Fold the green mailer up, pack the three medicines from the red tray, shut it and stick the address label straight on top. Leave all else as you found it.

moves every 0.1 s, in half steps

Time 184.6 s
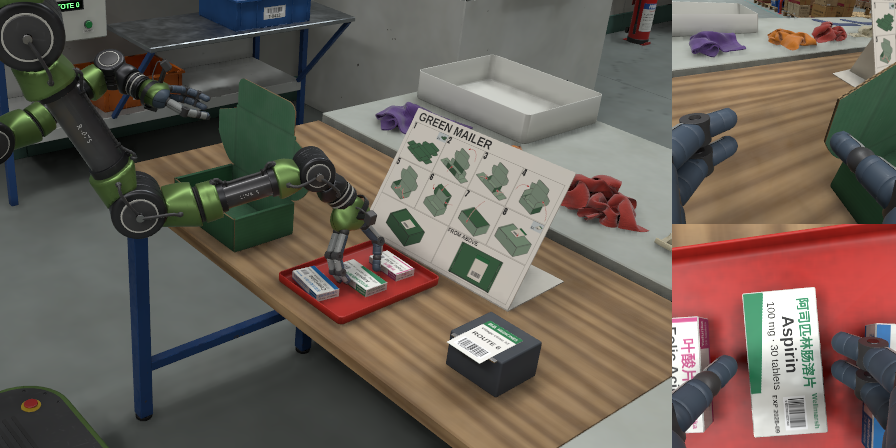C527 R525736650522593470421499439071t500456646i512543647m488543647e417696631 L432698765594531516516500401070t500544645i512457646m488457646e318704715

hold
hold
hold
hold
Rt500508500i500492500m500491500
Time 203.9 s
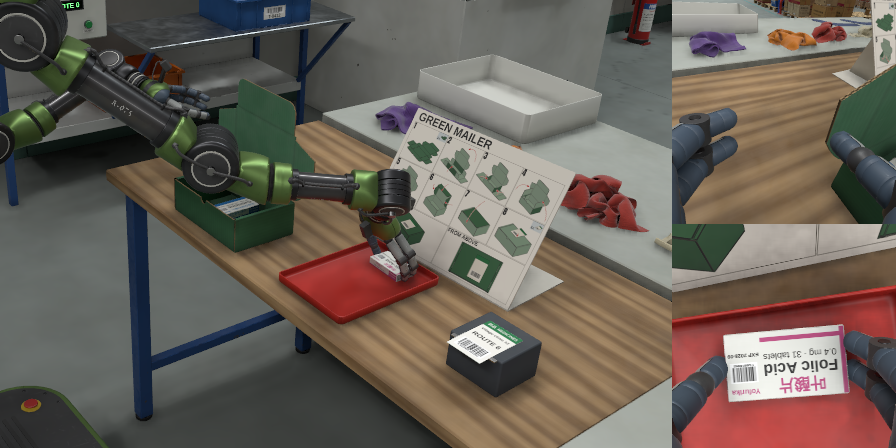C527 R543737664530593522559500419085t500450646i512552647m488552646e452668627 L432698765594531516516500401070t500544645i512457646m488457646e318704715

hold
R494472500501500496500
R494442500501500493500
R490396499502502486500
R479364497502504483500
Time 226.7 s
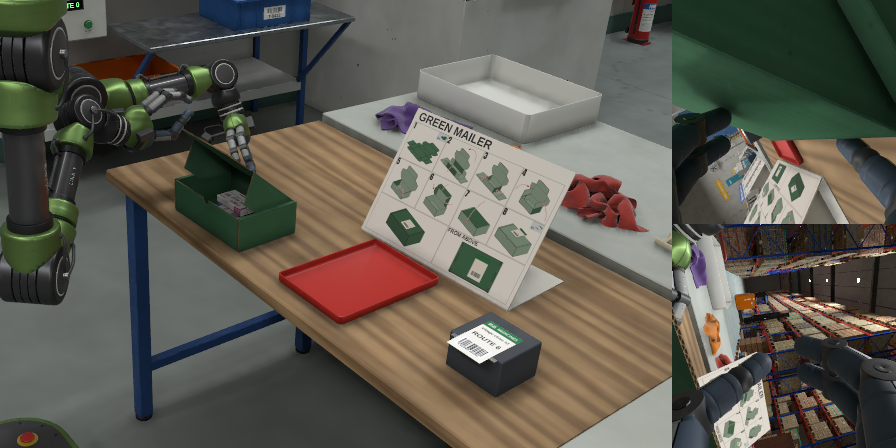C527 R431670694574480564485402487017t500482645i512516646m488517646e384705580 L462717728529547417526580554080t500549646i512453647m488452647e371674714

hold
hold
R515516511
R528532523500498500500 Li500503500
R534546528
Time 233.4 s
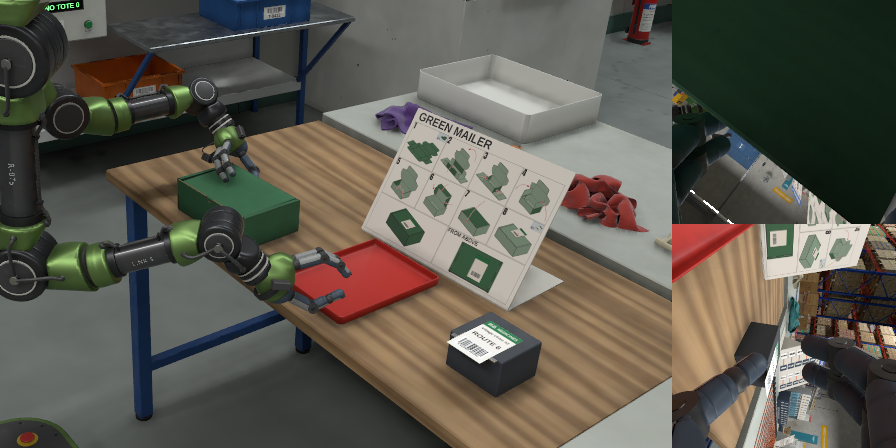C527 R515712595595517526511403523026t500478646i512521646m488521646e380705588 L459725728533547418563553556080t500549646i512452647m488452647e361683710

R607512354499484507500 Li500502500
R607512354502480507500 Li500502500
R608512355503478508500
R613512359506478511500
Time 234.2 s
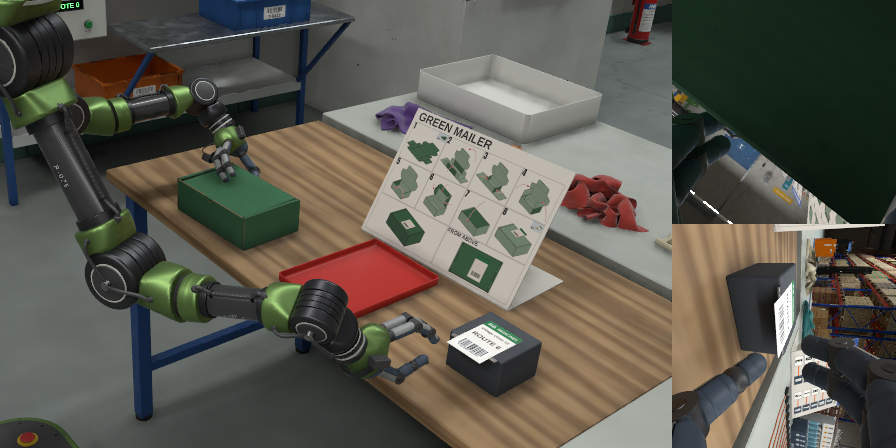C527 R550718558583524551516403519026t500478646i512521646m488521646e428693568 L459726728533547418563553556080t500549646i512452646m488452647e361683710

R545508503
R517502505
Li500502501
hold
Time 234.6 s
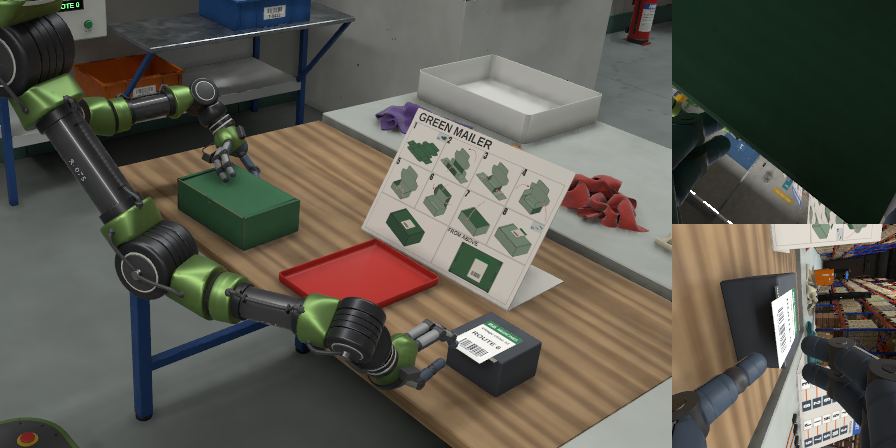C527 R556719559575524562518403515026t500478646i512521646m488521646e438684563 L459726728533547418563553556080t500549646i512452646m488452647e361683710

hold
R500500503501500499500t500501500 L496498499
R513510512508498491500t500503499i500498500m500498500 L499480504
R527520521516498482500t500512496i500491498m500491498 L499458510
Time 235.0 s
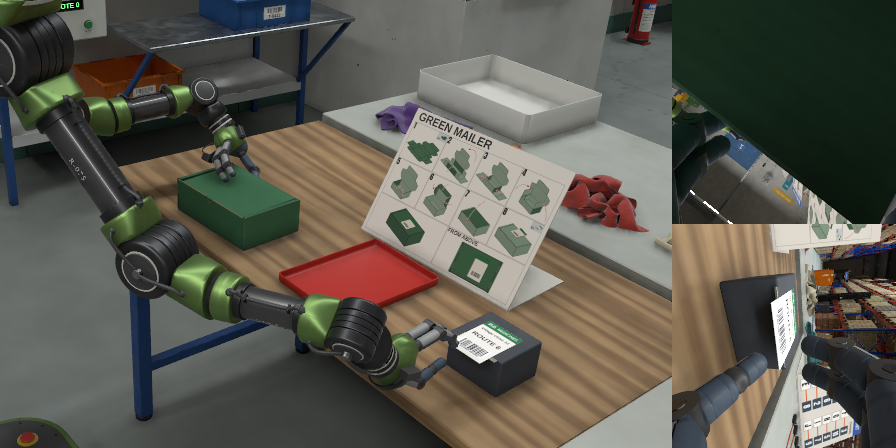C527 R556719559575523562517403515025t500479645i512521646m488520646e439684563 L459725728533547418563553556080t500549646i512453647m488452647e361683710

R540528530520498475500t500503499i500498500m500498500 L497438519i500501500
R544528534520500475500t500511496i500492497m500491497 L491428525i500499500
R546522539515500481500t500495502i500502501m500502501 L486428525
R545514540509502487500t500495502 L484432524
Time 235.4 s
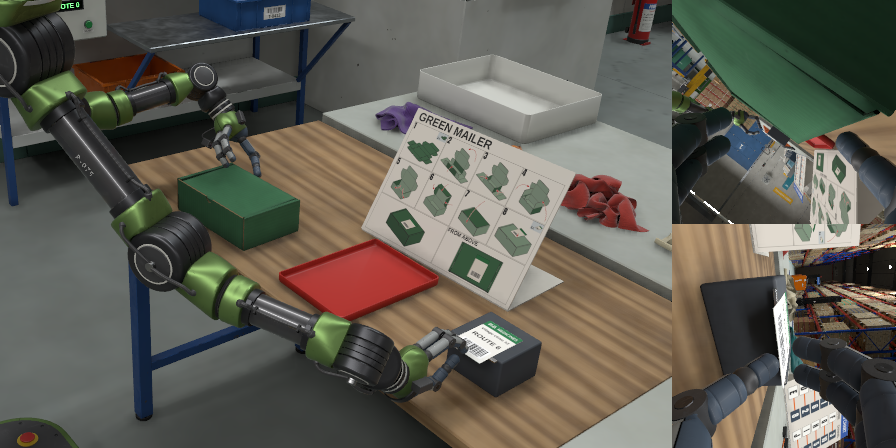C527 R563723564576507565505400505009t500488643i512515645m488514645e444679562 L459716731533548419563553557079t500549646i512453647m488452647e361683712

R531508531 L487450518
hold
hold
R500498503
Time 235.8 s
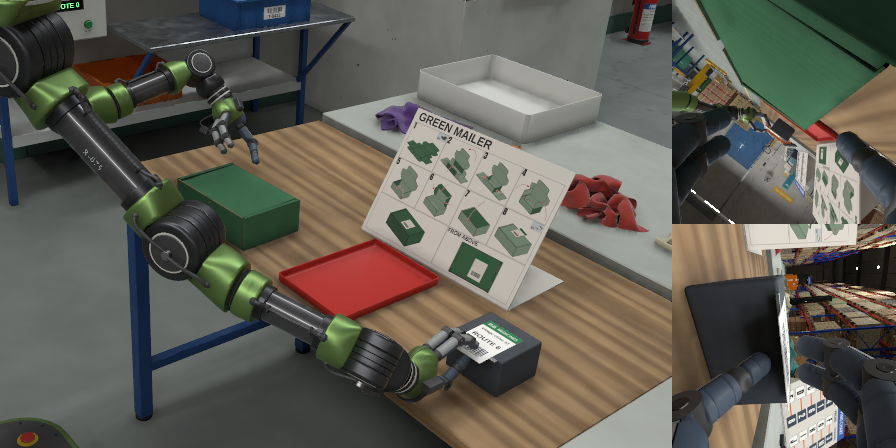C527 R567725568576503565502400502019t500481645i512518646m488517646e449675562 L457710733533548419563553557080t500549646i512453647m488452647e361682713

hold
hold
hold
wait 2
R494494500
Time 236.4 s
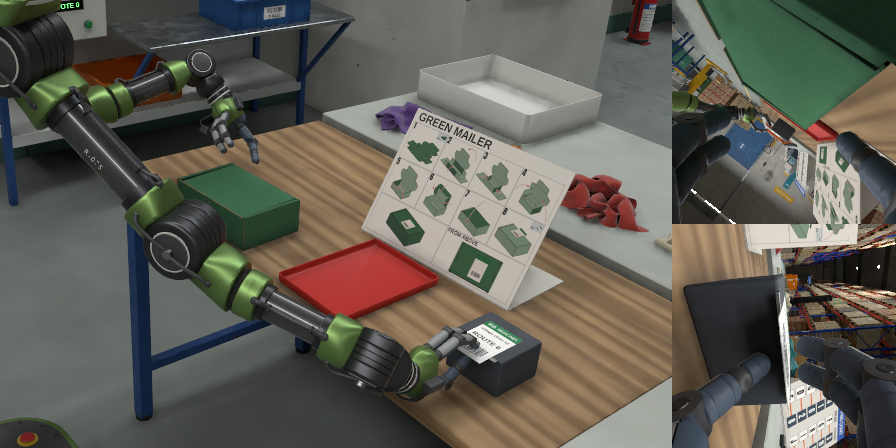C527 R567725568576504564502400503020t500481645i512518646m488517647e449674562 L457710733533548418564553556080t500549646i512453647m488452647e361682713

R494492500
hold
hold
hold
hold
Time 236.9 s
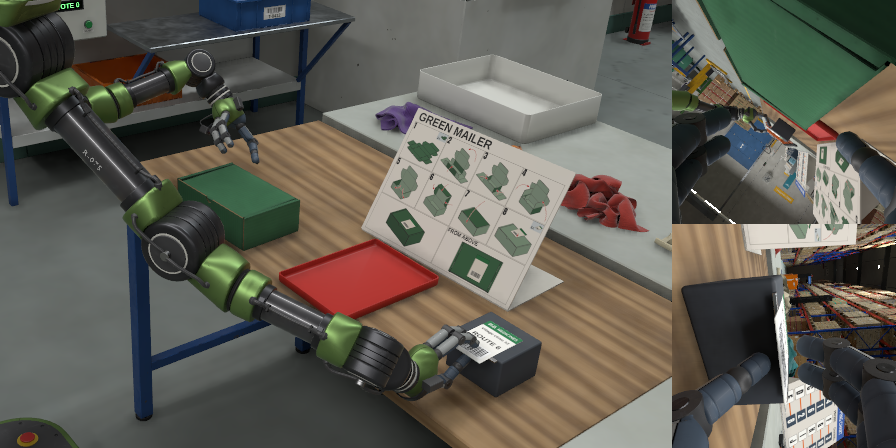C527 R567724568576504564503400503020t500481645i512518646m488517647e449675562 L457710733533548418564553556080t500549646i512453647m488452647e361682713

Rt500504500i500495500m500495500 L493498502481478510500t500493500i500506500m500508500
L487498502461456519500t500489500i500511500m500512500
Rt500504500m500495500 L482496505445436526500t500489500i500511500m500512500
Rt500504500i500495500m500495500 L479494505438428530500t500489500i500512500m500512500
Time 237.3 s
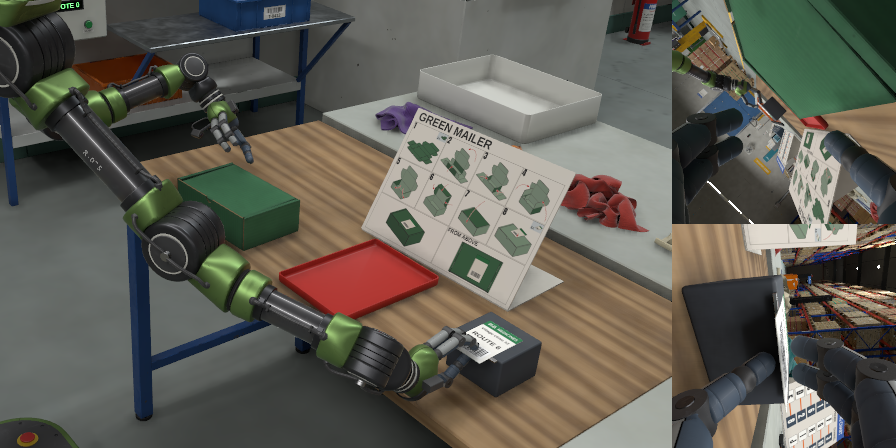C527 R567724568576504564503400503011t500485645i512513646m488513647e449675562 L456709733547536419546568557059t500538646i512462647m488463647e358685712

Rt500504500i500495500m500495500 L479492505435426533500t500488500i500512500m500512500
Rt500504500i500495500m500495500 L482490505435426536500t500488500i500513500m500512500
Rt500505500i500495500m500495500 L483488504434426538500t500497499i500503499m500502500
R496494499t500504500i500495500m500495500 L486488504433426536500t500492498i500506498m500506499
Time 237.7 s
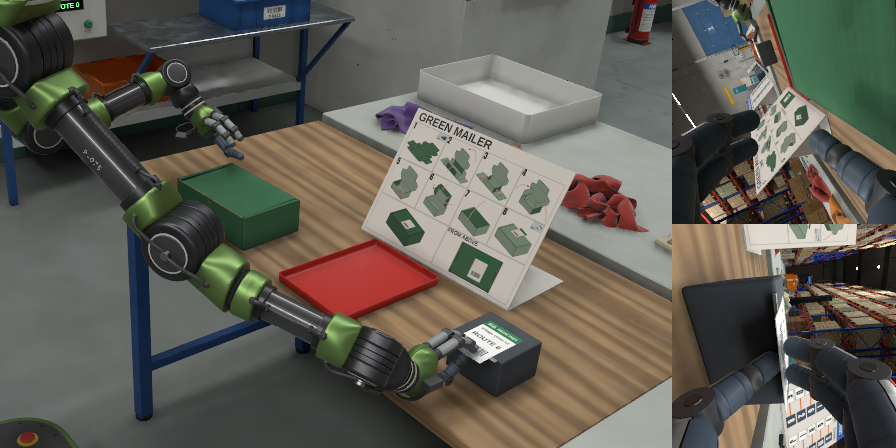C527 R567724568576504564503400503000t500490645i512508647m488507647e449675562 L454708734571521433511591541038t500528646i512473647m488473647e350691707

R491490495t500505500i500496500 L485486502430426534500t500498500i500502500m500501500
R485484492t500501499i500499499m500498499 L486486501429426531500t500493499i500506499m500505499
R479476487t500506496i500496497m500495497 L490488499428428529500t500499501i500502501m500502501
R475470483t500512494i500492496m500492496 L491492498426430528500t500497500i500502500m500503500
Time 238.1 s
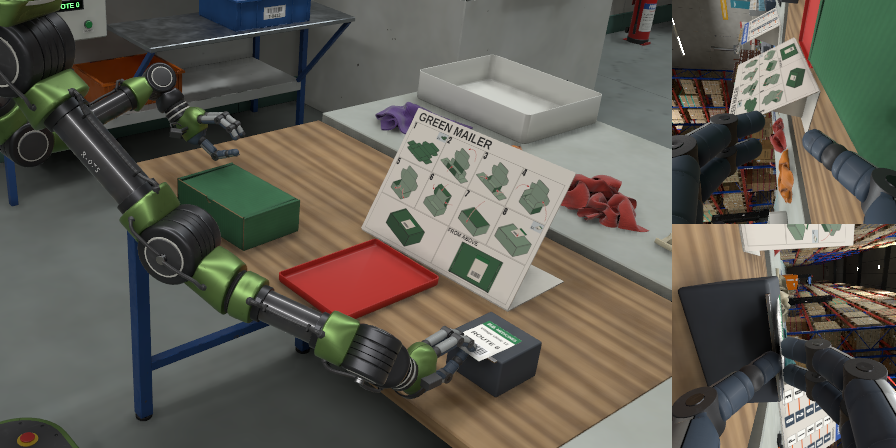C527 R566722567576504564503400503000t500490645i512506646m488505646e447677563 L454706735590514458487599504029t500523645i512477646m488476647e343696701

R469464478t500513494i500491496m500491496 L494496495425430527500t500501500i500500501m500501500
R468460476 L496502496424432528500t500501500
R456444468t500511495m500491496 L498506493424432531500
R440428465 L500510494422434533500
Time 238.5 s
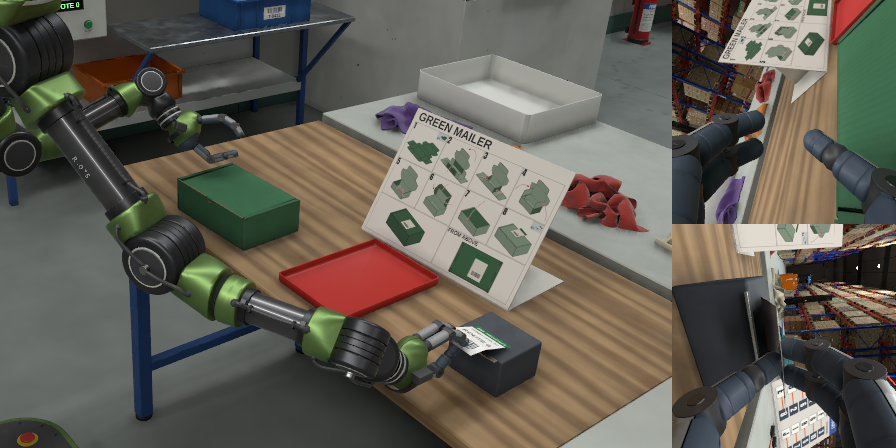C527 R561716563577504564503400503000t500492645i512505645m488504646e441682562 L454706735598517487479589460029t500524645i512477647m488477646e339699695

R420418493499498501500 L500510494424434534500
R408418531 L500512494425434535500
R404430575497498503500 L500508494427434537500
R407442604497498503500 L498508496427434539500
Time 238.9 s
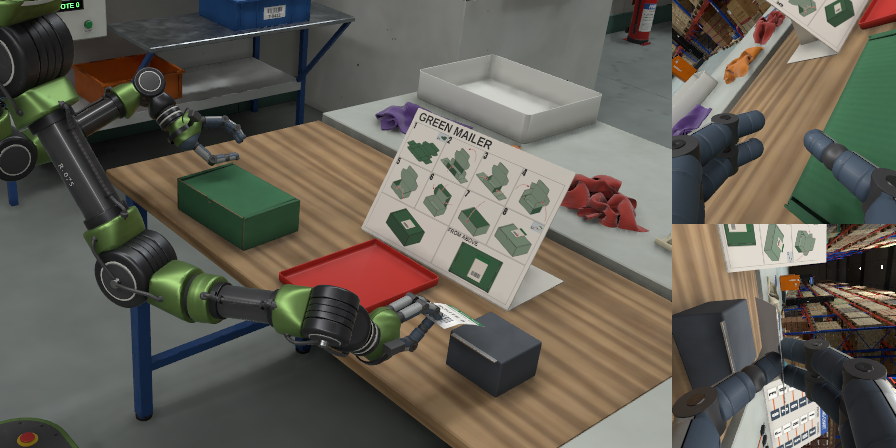C527 R548704567576506564504400504000t500492645i512505645m488504646e429691566 L454708734593534511486562423029t500524645i512477647m488477646e338701691

R410452621496498504500 L497504497426434541500
R413458627496498504500 L496500499427434542500
R412460628496498504500 L496496499427434542500
R414460629496496504500 L494496500429436544500
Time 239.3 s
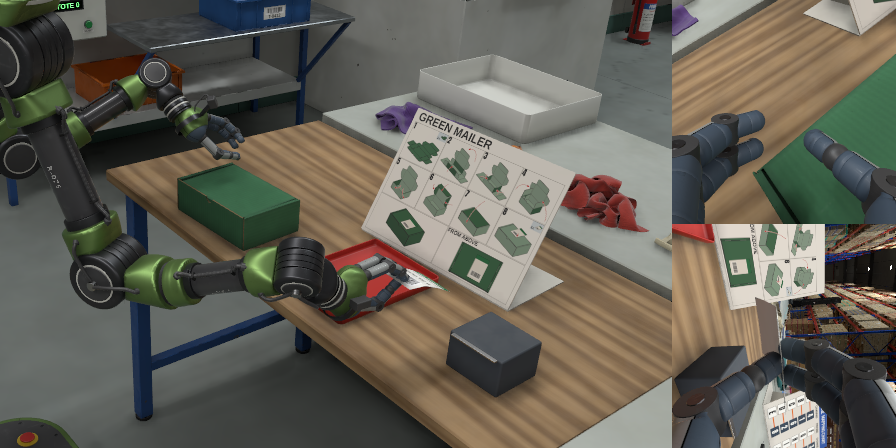C527 R535698586576510565507400507000t500492645i512505645m488504646e416699576 L453709735577559523507528404029t500524645i512477647m488477646e341699692

R412464631 L493496502427436545500
R412470631496496504500 L493494505429436546500
R412480631496498504500 L492492506428438548500
R412486631496498504500 L492490506429438549500
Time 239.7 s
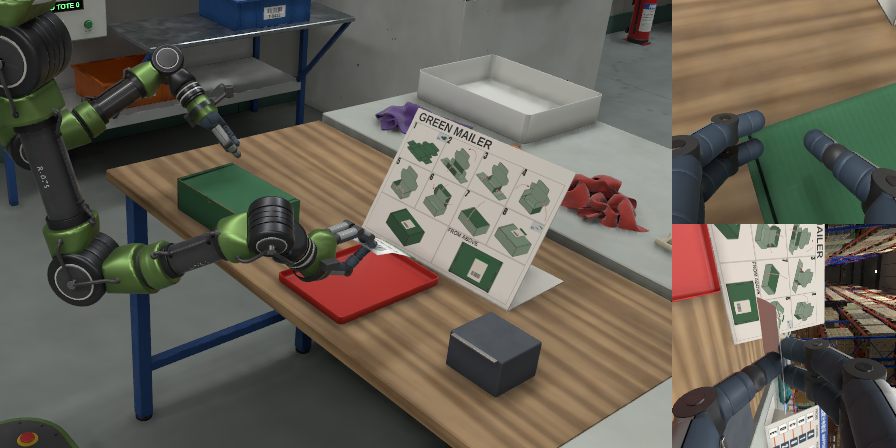C527 R522694605575513565510401509000t500492645i512505645m488504646e405703584 L452709735553583517536496407029t500524645i512477647m488477646e348696696

R412490631496498504500 L489490506431438551500
R412494631496498504500 L489490506435440549500
R412494631496498504500 L492492503450454538500
R412496631496498504500 L493494502469472523500
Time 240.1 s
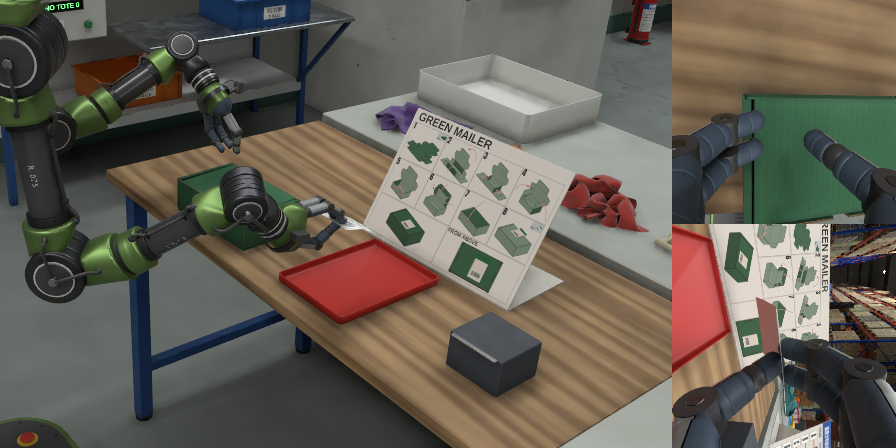C527 R508694625574517565512401511000t500492645i512505645m488504646e393705588 L451708736529596500564480426029t500524645i512477647m488477646e356690702

R409496631496496504500
R409498631496496504500
R411498630496496504500
R412498631496498504500
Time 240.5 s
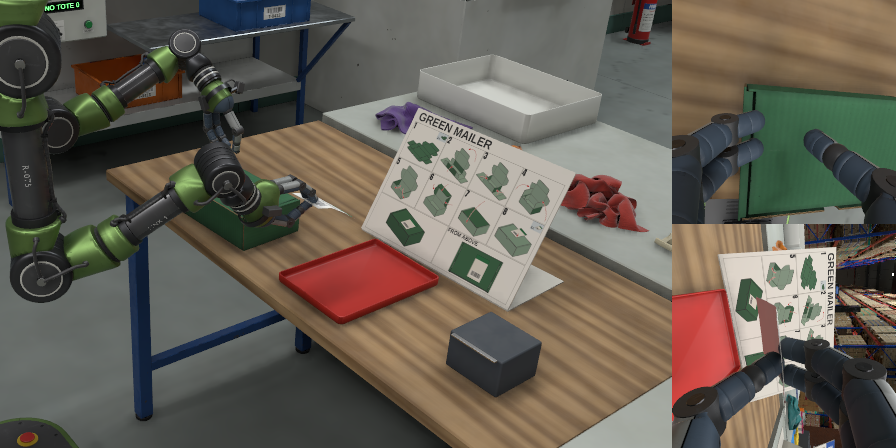C527 R495694645573520565515402514000t500492645i512505645m488504646e385706588 L450708736527596497567479429029t500524645i512477647m488477646e358689704

R412498631496498504500
R412498631496498504500
R412496631497498506500
R412498631497498506500
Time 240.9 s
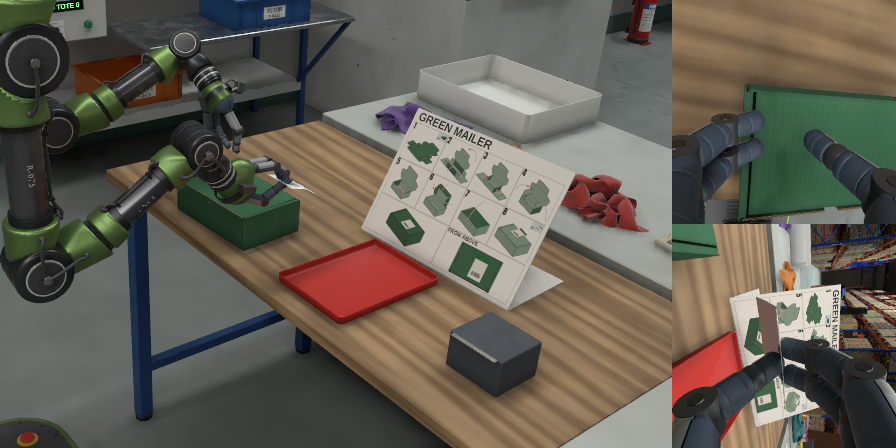C527 R482694665572524565517403516000t500492645i512505645m488504646e383706587 L450708736527596497567479429029t500524645i512477647m488477646e358689704

R412502631496496507500
R414508629495496506500
R414516629495496506500
R414524629496498504500
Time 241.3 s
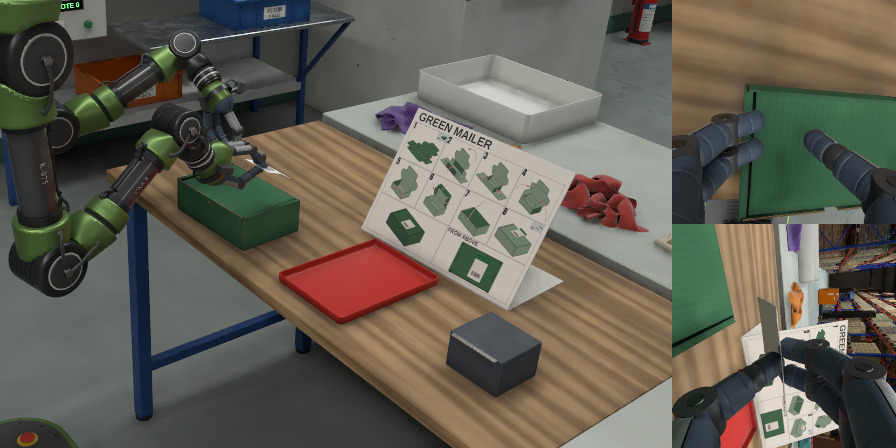C527 R469696685571528565520404519000t500492645i512505645m488504646e387705591 L450708736527596497567479429029t500524645i512477647m488477646e358689704

R413530627496498504500
R419532621496498504500
R438524587
R462514552
